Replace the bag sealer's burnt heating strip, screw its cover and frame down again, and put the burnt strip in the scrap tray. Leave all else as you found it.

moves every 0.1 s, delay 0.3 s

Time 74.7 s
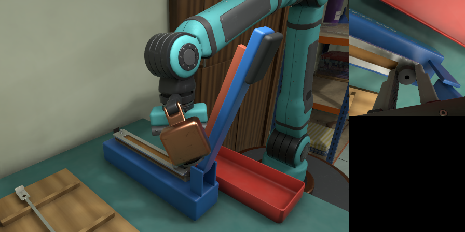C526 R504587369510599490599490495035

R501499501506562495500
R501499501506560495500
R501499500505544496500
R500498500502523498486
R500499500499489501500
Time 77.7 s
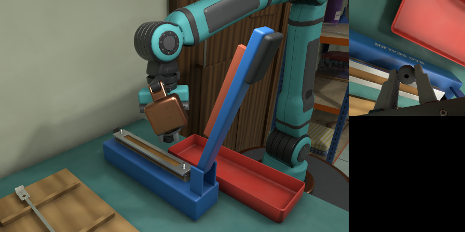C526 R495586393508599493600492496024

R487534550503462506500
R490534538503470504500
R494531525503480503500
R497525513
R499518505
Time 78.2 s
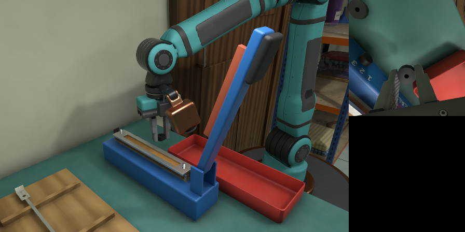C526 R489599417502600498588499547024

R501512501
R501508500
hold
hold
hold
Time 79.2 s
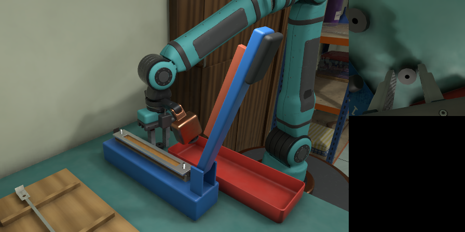C526 R488609421500600500582500558042

hold
R501491500
R500482500
R498469498500499500500
R494458494500498500504
R488448488500496500500
R482442483500494500508
R476441477500493500500
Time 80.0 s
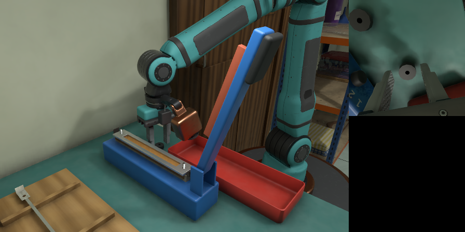C526 R488605421500600500582500558042

R472442474500492500512
R470444471500491500500
R469446471500491500503
R473453474500492500500
R479464479500494500500
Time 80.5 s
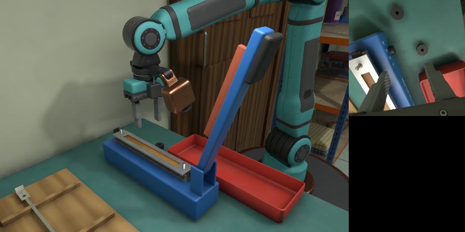C526 R480583414500600500577500564054

R487476486500496500500
R492486492
hold
hold
R500498500
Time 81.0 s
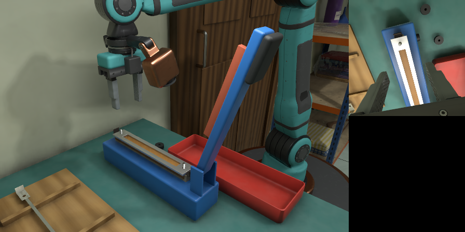C526 R470565404500600500570500572057

hold
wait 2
R508507494
R516515487
R525525478
R530531473
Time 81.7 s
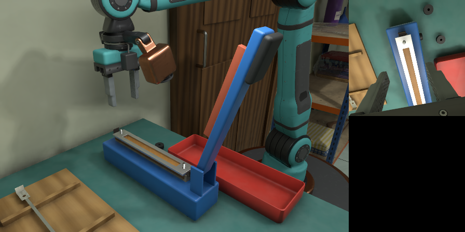C526 R468564403500600500569500572057

R532535471
R530535473
R524533479
R517531485
R510526492
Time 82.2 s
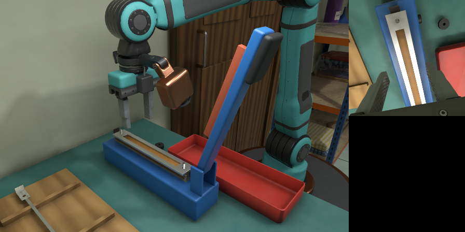C526 R478575393500600501569499572057

R505521497
R502515499
R501511501
R501506501
hold
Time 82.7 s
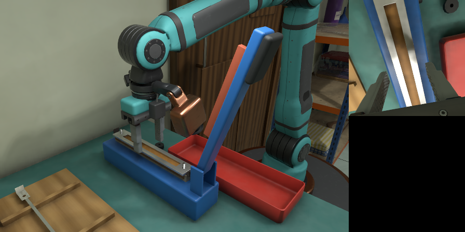C526 R484586388500600501569500572057

R501500500
hold
R500499500500500500476
hold
hold
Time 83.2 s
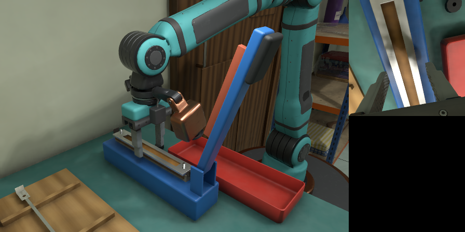C526 R484590388500600500569500572057

R501499501500500501493
hold
hold
hold
R501492500500499500500
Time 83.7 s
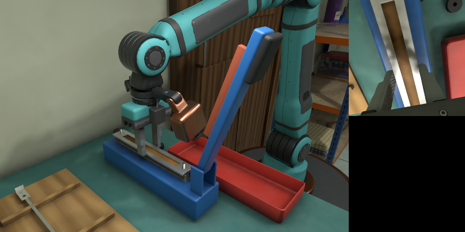C526 R484590388500600500569500572037

R501485500
R501479500
R499478500
R492480498
R483485494
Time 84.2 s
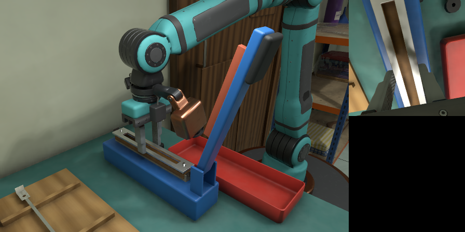C526 R484587388500600500569500573037

R470497487
R461511482
R458525479
R461533477
R472540478
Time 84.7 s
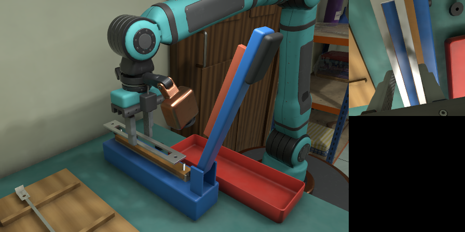C526 R478582386500600500569500573037

R483545479
R493544484
R498539490
R500529495
R500520498
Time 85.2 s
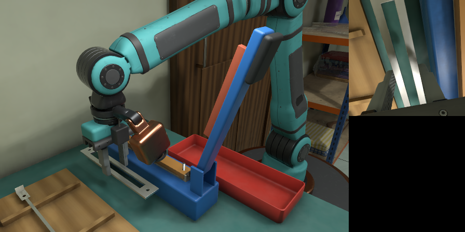C526 R465595377500600500569499573037

R500513500
R501509501
R501505501
hold
hold
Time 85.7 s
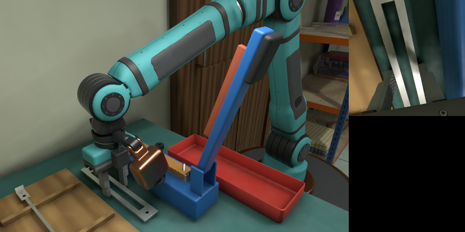C526 R464608374500600500569500573037

hold
R500499500500500500514
hold
hold
hold
hold
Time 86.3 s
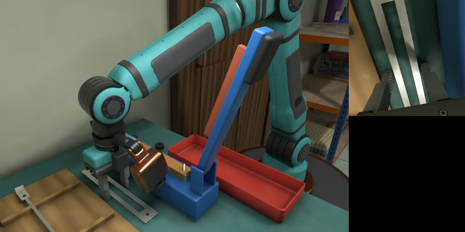C526 R464610374500600500569500573051

hold
R501492501
R501483501
R499469503
R498457507
R496446514
R495438521
R498438531
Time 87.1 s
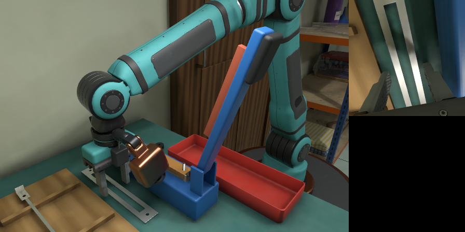C526 R464607375500600500569500573051

R503440540500501500500
R510445548
R514450550
R515459546
R514468537
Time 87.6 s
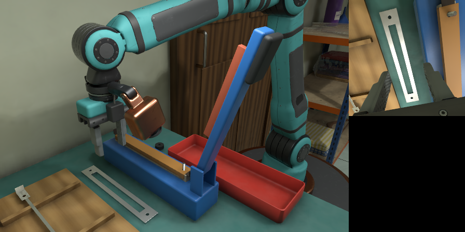C526 R462585382500600500569500573051

R510479525
R507487515
hold
hold
hold
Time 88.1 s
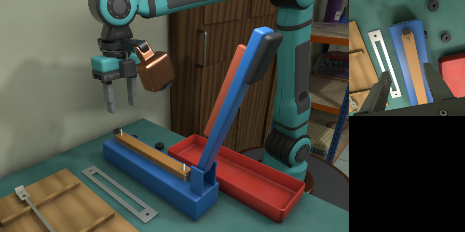C526 R468566401500600500569500572051

hold
R508507494500500500497
R515516487
R524527479
R529533474
R532537472
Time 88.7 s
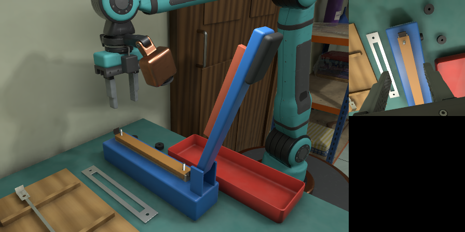C526 R469565403500600500569500572048

R531537473
R525535478
R518532485
R510527492
R505521497
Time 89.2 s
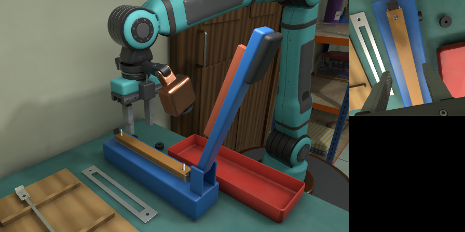C526 R479579393500600500569500572048

R502516500
R501511501
R501507501
hold
R500500500
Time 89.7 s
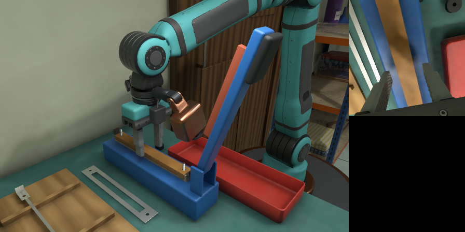C526 R484590388500600500569500572048

hold
R500499500500500500476
hold
hold
hold
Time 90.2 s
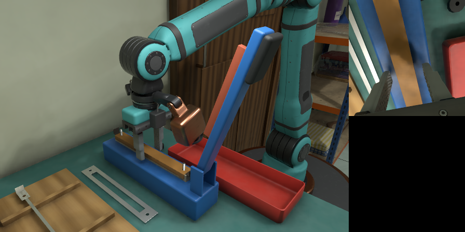C526 R484592388500600500569500572048

hold
R501498501500500500497
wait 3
R501489500
R501480500
R501471500
R499470500
R490475493
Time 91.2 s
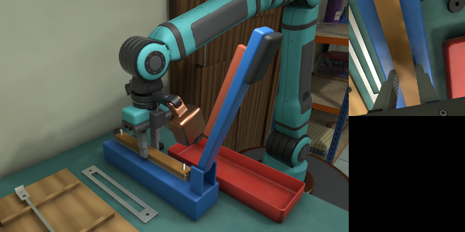C526 R484592389500600500569500572027

R480485485
R466501474
R456514466
R450523461
R447526460500499501500
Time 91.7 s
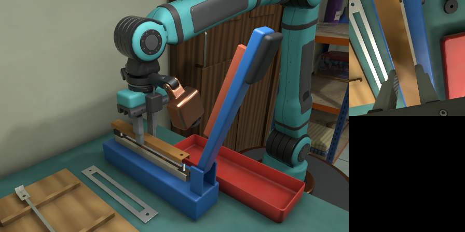C526 R481582387500600500569500572027

R448527460
R450527462
R459529469
R470530477
R483525487
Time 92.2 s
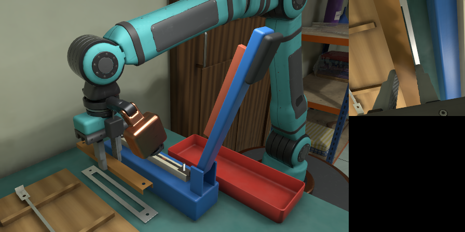C526 R463589373500600500569499572027

R492519494
R498513499
R500509500
R501505500
hold
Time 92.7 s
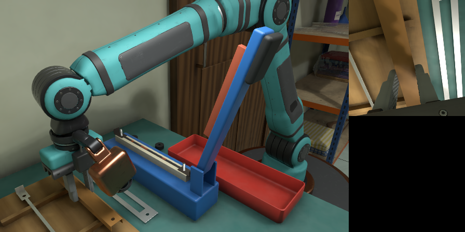C526 R449601362500600501569500573027

hold
hold
R501499501500500500514
hold
hold
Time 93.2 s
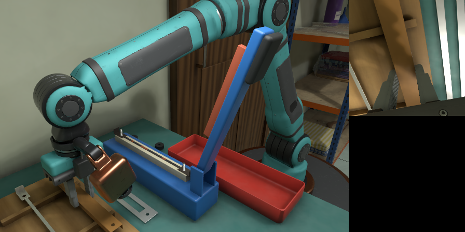C526 R449604362500600500569500573027

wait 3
R500492500
R501484502499501500497
R503475510496508503500
R505470520493517506496
R509471533487528509500
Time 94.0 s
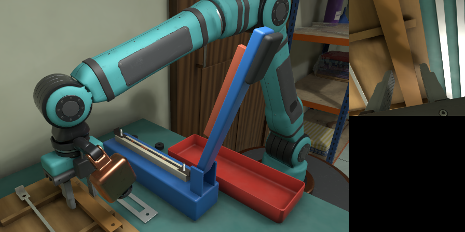C526 R449604362500600500569500573041

R512474544482537510495
R514477550477542510500
R514478553474544509495
R514479553472543507500
R514479554470542505496
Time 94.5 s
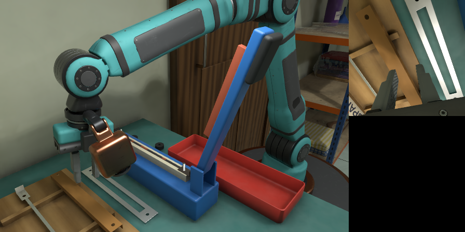C526 R451595369492599492582511556029

R515478554468541503500
R515477555467539501495
R515477554465537498500
R514478553465534497500
R512481544469527497500
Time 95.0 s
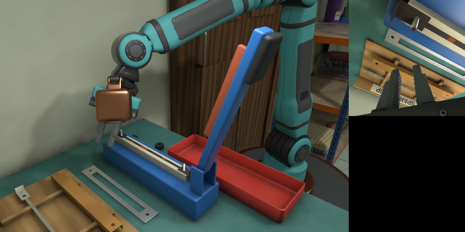C526 R456586390469589466595529491020

R509485533476520497500
R506490520485512498500
R504495511492507499497
R502497505497503500497
hold
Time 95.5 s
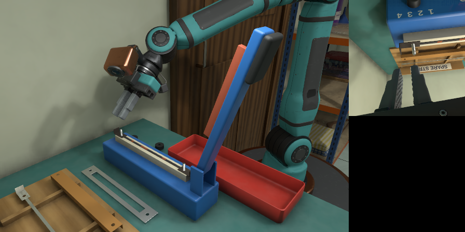C526 R462577412449568446576506435015

hold
R501498501500500500500
hold
hold
R501499500
hold
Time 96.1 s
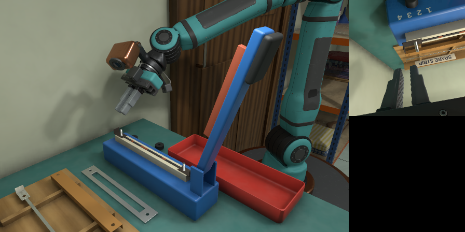C526 R462576415447564445572500431012

hold
R499506497
R497514495
R495519493
R494520493
R495517494
R496515495
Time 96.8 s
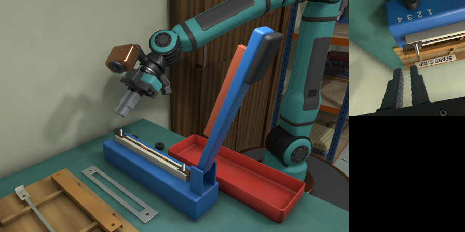C526 R462579414447564445572500431012

R497513495
R498510496
R499506498
R500502499
hold
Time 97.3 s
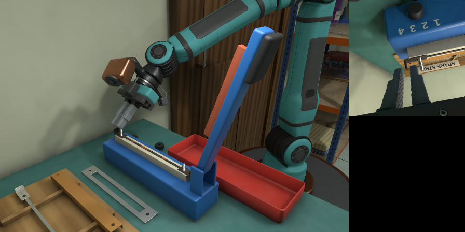C526 R459586412447564445572500431012

hold
R501499500500500500488
hold
hold
hold
hold
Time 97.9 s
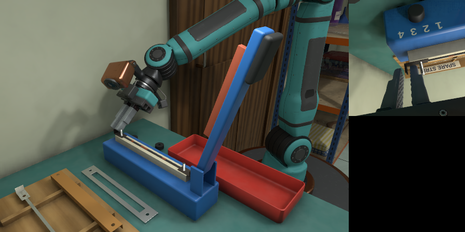C526 R459588411447564445572500431012

hold
R501492500
R501485500
R501479500
R499477499
R491478493
R481481484
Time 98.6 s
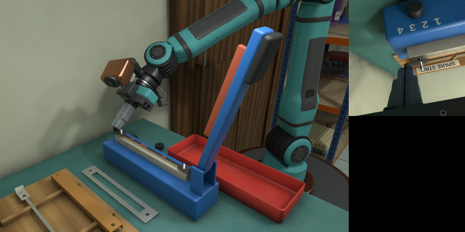C526 R459585411447564445572500431000

R467490472501500499500
R456499463
R449509458502500498500
R447515456
R448519457502499498500
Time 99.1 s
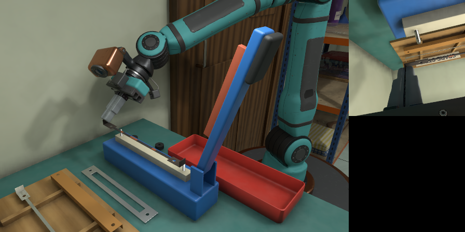C526 R452578405447565445572500431000

R449523457
R450526459501500499500
R453529461501500499500
R463531468
R473531477
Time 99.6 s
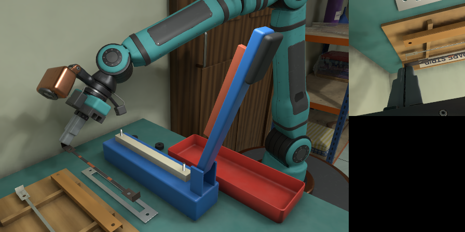C526 R432585389450568447573500431000

R485526488
R494519494500500500500
R499513498
R501509499
R501505500
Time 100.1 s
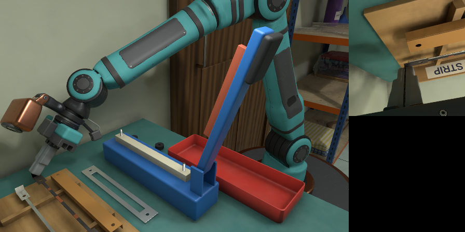C526 R417599377451569448573500431000

hold
hold
hold
R502499500500500500516
hold
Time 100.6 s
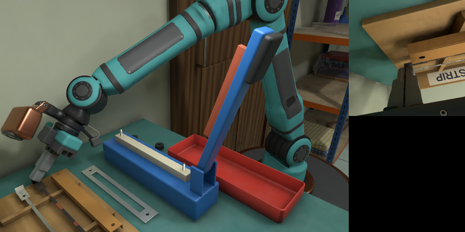C526 R416602377451569448573500431000

hold
R501498500
hold
hold
hold
R501489500
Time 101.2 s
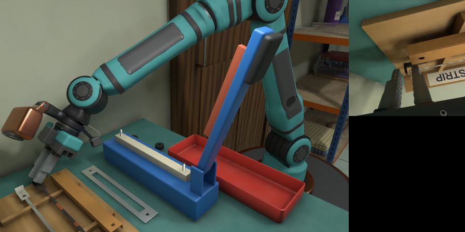C526 R416602377451570448573500431016

R501479500501499501503
R502471497507494502500
R502470494514488503505
R502475490522480504500
R502480488528473504506
R503484487531468503500
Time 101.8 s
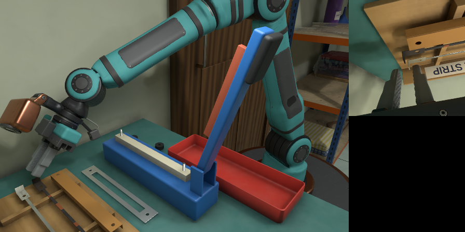C526 R416597376451570448574501433019

R503485487531465502505
R504486487530463501500
R504486486529462499505
R504486487527461497500
R504486486525460495505
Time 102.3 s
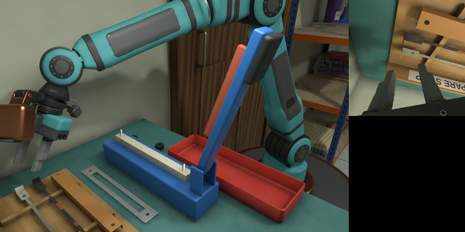C526 R417589371466587464593526476035

R504485486523459493500
R504485487521459492505
R504486487518462491500
R504488489515468491500
R503491492510477492500
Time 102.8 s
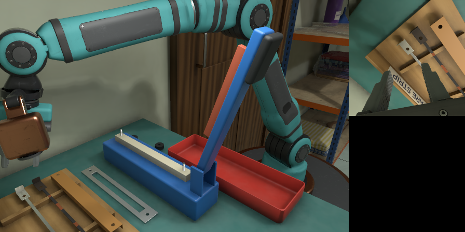C526 R418583365486598485590519539050

R503494495506486495500
R502496498503493497500
hold
hold
hold
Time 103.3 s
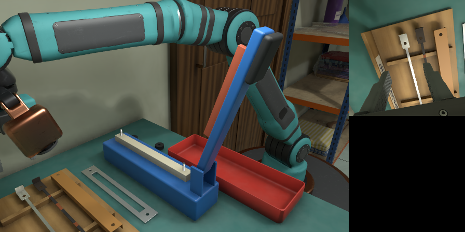C526 R419580362499600499570501572050

R508507494500500500494
R516515486500500500486
R525525478
R530530473500500500492
R533533471
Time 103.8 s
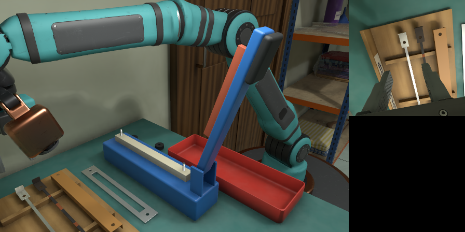C526 R420581361500600500569500573037

R532534471
R525533478
R518531485
R510526493
R505521497500500500497
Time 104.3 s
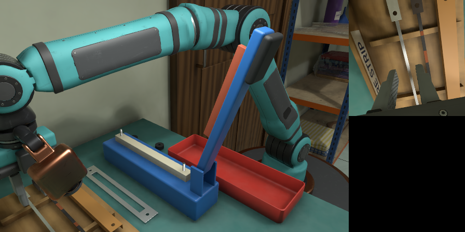C526 R432594350500600500569500573028

R502515499
R501512500
hold
hold
hold
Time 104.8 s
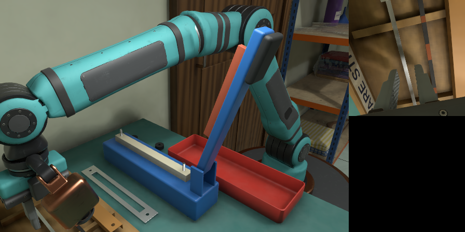C526 R435604347500600501569499573025

R500499501499500500475
hold
hold
hold
hold
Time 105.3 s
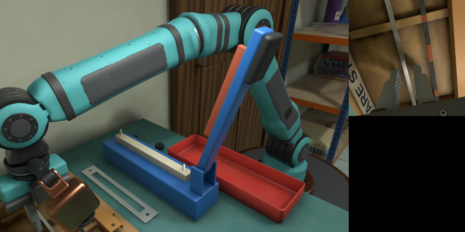C526 R435605347500600500569500573021

hold
R501489500
R502479501
R508470507
R517467514
R530469525
R540472534
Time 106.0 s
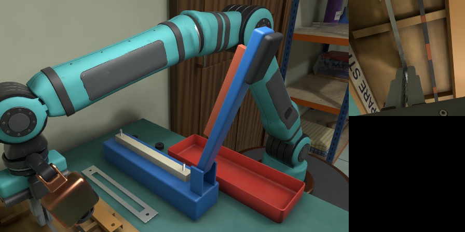C526 R436602347500600500569500573005

R547476541
R550477543501501500500
R551478544
R551478544
R551478544500500500500
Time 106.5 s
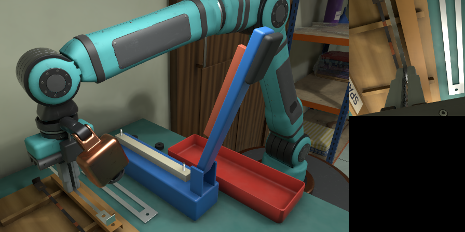C526 R449591358500600500569500573005

R551478543
R550478543
R548481541
R541490535
R531501527
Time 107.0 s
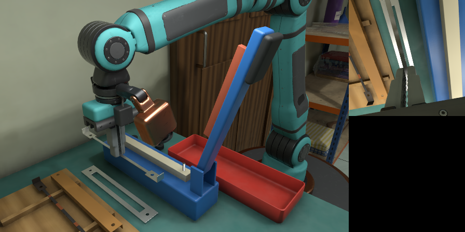C526 R470582376499600500569501572005

R519511516
R509515508
R504514503
R501512502
R501507501
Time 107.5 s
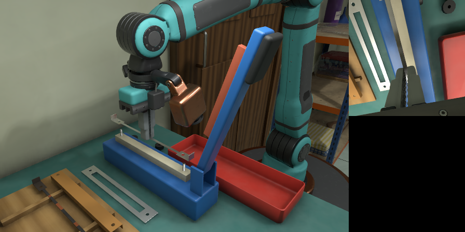C526 R484581388500600500569500572005

hold
hold
hold
hold
R500500500
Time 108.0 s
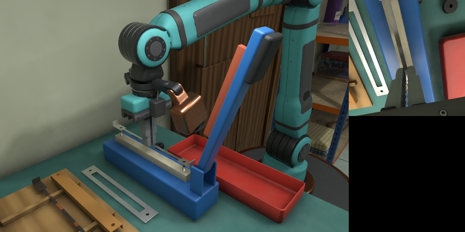C526 R484585388500600500569500572005

R500501500
R500502500
R501503501
R501504501
R501504501
R501504500
R500504500
